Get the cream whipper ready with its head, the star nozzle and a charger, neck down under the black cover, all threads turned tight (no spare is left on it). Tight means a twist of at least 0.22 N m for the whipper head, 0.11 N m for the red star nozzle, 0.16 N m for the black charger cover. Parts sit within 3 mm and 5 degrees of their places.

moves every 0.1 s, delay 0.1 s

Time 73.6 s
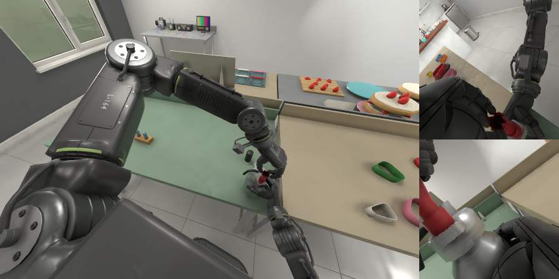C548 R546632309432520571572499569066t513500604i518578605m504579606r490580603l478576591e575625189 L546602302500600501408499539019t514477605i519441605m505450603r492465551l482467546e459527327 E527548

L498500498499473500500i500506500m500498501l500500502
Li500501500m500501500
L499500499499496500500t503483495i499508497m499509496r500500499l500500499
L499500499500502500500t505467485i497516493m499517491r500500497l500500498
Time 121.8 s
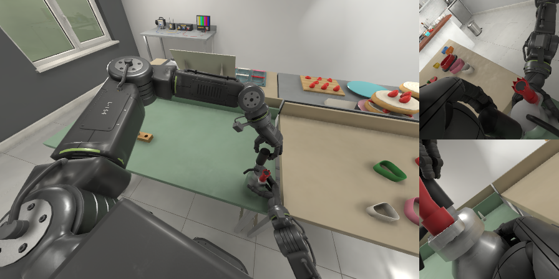C548 R546630308432520571572500569066t513500604i518578605m504579606r491579603l478576591e576625189 L546597317498600501405498531031t512482605i521438606m505439605r492466549l482466544e452537330 E527548

L500499498499439499500t500503500m500497500r500500503l500501503
L500499499500435499500t501502500i500499500
L502498500501430498500l501502503
L502498500501427498500r500500502l501501502e550482490
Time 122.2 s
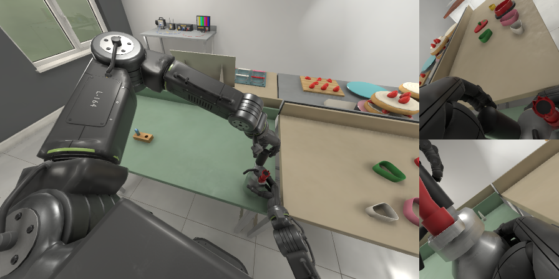C548 R546631309432520571572499569066t514500604i518578605m504579606r491579603l478576591e576625189 L546598316498600499409498459038t512486605i520435606m505436605r492466551l482467547e457531328 E527548

L502498499501425499500l501501502e567460474
L501499499501425500500t500499500i499502500m500501500r500501504l500499502e578442454
L500498500502431501500t500495500i500506500m500505500l500499502e574443444
L499498500502440501500i500506500e561459447
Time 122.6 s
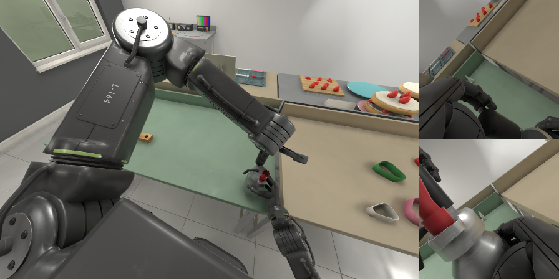C548 R546631309432520571572499569066t514500604i518578605m504579606r491579603l478576591e576625189 L546598316501600498473498404037t513486605i520437606m505436605r492466554l482468549e480516317 E527548

Rr500493500 L499498500501462501500t500495500m500505500
L499499500501488501500t500495499i499503499m500502499e514490484
L499500501500520501500t502483495i499508497m500507497r500500498l500500498
L499500500500547501500t502482495i499508497e465503520
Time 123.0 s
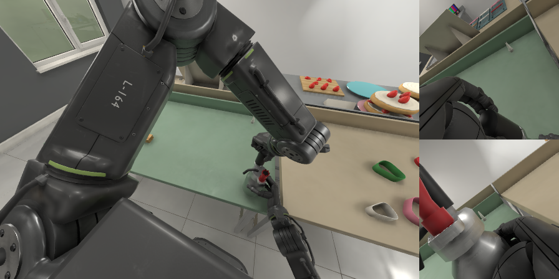C548 R546631309432520571572500569066t514500604i518578605m504579606r491579602l478576591e575625189 L546598317500600500512500401028t512482605i520442605m505441605r492467556l482467550e488510309 E527548

L498500499499565500500t501481495i499509498m500507498r500500497l501500498e441522541
L498499500500572500500t501476492i499511497m500509497l501500498
L497499501500575499500t501473490i498513496m500511496r500500498
L498500501500575499500t501474491r500500498l500500498
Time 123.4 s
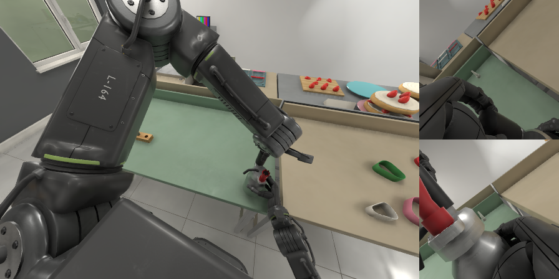C548 R546631309432520571572500569066t514500604i518578605m504579606r491579602l478576591e576625189 L546598317499600499443499418025t514480604i520443605m505442604r492467553l483467547e469516321 E527548

L498500499500570499500i498514496m499512496r500500498l500500498e461504507
L499499500500561499500t500478493i499513497m499510497r500500498e475506505
L500499501500552498500t499482495i499510498m500508498r500500498l500500498e478528514
L501499501500551498500t498489498i499507499m500505499r500500498e476563526
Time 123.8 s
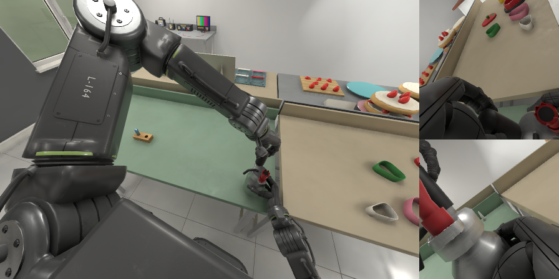C548 R546631309432520571572499570066t514500604i518578605m504579606r491579602l479576591e576625189 L546598316498600500401498484024t514479604i520442605m505442605r492467550l482467545e457520324 E527548

L500500501499555499500t498492498i499506499m500504499r500499498l500499498e483586528
L498500502499561500500t497494498i500504499m500503499l500499499
L498500501498560499500t497495499m500502500l500499500
L499499500498552499500t498497500i500502500m500501500
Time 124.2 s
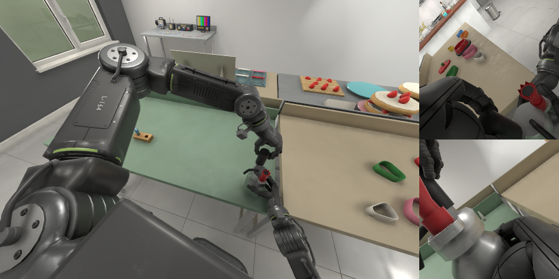C548 R546631309432520571572500569066t514500604i518578605m504579606r491579602l479576591e576625189 L546598317499600501412498547026t513481604i520443605m505442605r492466548l482466543e456545331 E527548

L500499499498525499500t500499500i499501500m500501500
L499499499499500499500t501500500i499500500m500500499l500501500
L499499499500489500500t501501500i500499500m500499500
L498500500500492500500t500502500i500498500m500498500
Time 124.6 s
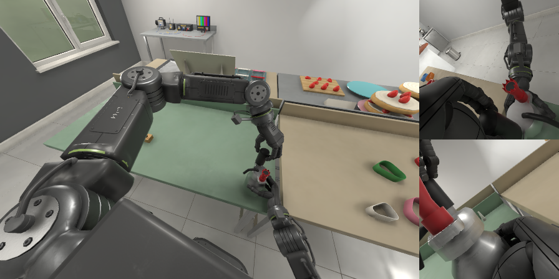C548 R546631309432520571572500569066t514500604i518578605m504579606r491579602l479576591e576625189 L546598316500600500428500569028t513482605i520441606m505441605r492466548l482466544e457549332 E527548

L500500500t500503500i500498500m500498500
Lt500504500i500495500m500496500r500500502l500500501
Li500495500m500496500r500500503
Lm500498500r500501503l500500503
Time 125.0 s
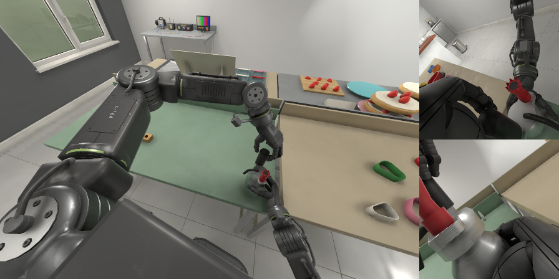C548 R546631309432520571572499569066t514500604i518578605m504579606r491579602l479576591e576625189 L546598317500600500425500566035t513485605i520437606m505437605r492466549l482467544e457549332 E527548

L499500499500495500500i500499500r500500505e497495500
L500500500501474500500e487482498
L500500500501452500500i500501500l501500504
L499499500500441500500r499500502
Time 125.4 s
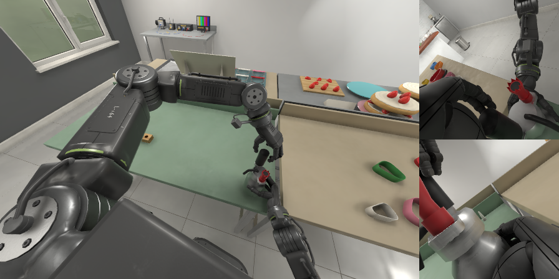C548 R546631308432520571572499569066t514500604i518578605m504579606r491579602l479576591e575625189 L546599317499600500415499552038t513486605i520435606m505436605r492466554l482467547e454544331 E527548

L499498498499440499500
L499499498499440499500e504472493
L500499498500436499500
L501499500501431499500
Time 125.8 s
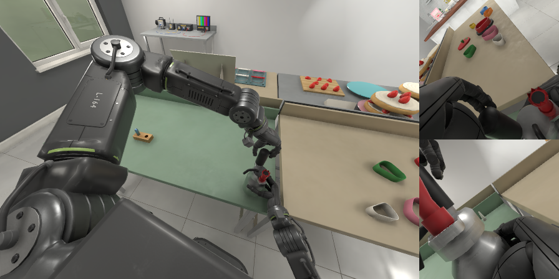C548 R546631309432520571572499569066t514500604i518578605m504579606r491579602l479576591e576625189 L546598317498600499401498484038t513486605i520436606m505436605r491466556l482467550e454532329 E527548

L502498501501427499500e547485493
L503498500501426499500e564465479
L502498499501425500500e575446461
L501499499502428500500t500495500i500506500m500504500e576442446
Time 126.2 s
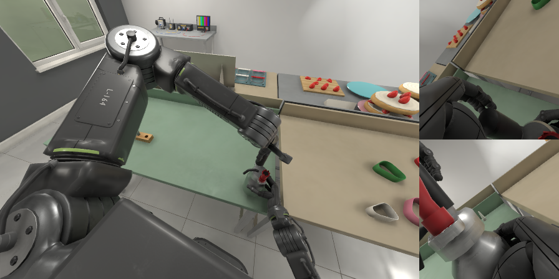C548 R546631309432520571572499569066t514500604i518578605m504579606r491579602l479576591e576625189 L546598316500600498447498415038t513486605i520436606m505436605r491466556l482467550e472523323 E527548

L499498500502437501500m500505500e566453444
Rr499492500l499499501 L499498501502454501500t500495500i500505500m500505500e546472458
L499498500501480501500t500497499i499503499m500501499
L499499500500510500500t501485497i499508498m500505498r500500498l500500499
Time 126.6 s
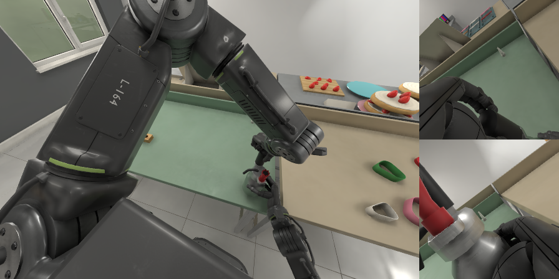C548 R545631309432520571572499569066t514500604i518578605m504579606r490579602l478576591e575625190 L546598317500600500513500401029t512483605i520441606m505441605r491466556l482467550e489510309 E527548

L499500500500540500500t502478494i499511497m500508497l500500498e470502517
L499500500499560500500t502478494i499511497m500508498r500500497e446519538
L499500500500571500500t502478493i498512497m500507498l501500498e434528543
L499500501500574500500t502477492i498514496m500509497r500500498l501500498
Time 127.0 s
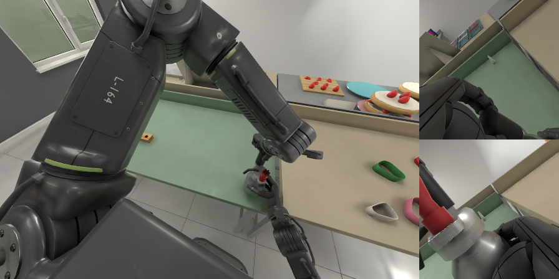C548 R546631309432520571572499569066t514500604i518578605m504579606r490579602l478576591e575625189 L546598317500600499468499405025t513480604i520442605m505443604r491466553l482467548e475514318 E527548

L498500500500575499500t502478493r500500498e442516520
L499500499500572500500t501481495i499511497m500507498r500500498l500500498
L499499499500563499500t501485496i499509498m499505499r500500498
L501499500500554498500t500489497i499508498m499504499r500500498l500500498e478520511
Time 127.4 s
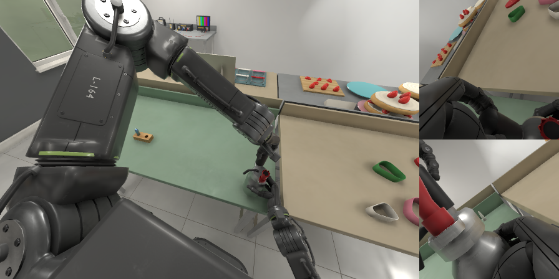C548 R546631309432520571572499569066t513500604i518578605m504579606r490579602l478576591e576625189 L546598316498600500407498464025t513479604i520442605m506443604r491467551l482467546e460517322 E527548

L501499500499550498500t500493499i499507499m500503500r500499498e477552523
L500500500499554499500t500495499i500506499m500502500l500499498e478584530
L498500501499559500500l500499499
L498500501499561499500t500494499i500504499m501500500r500499500
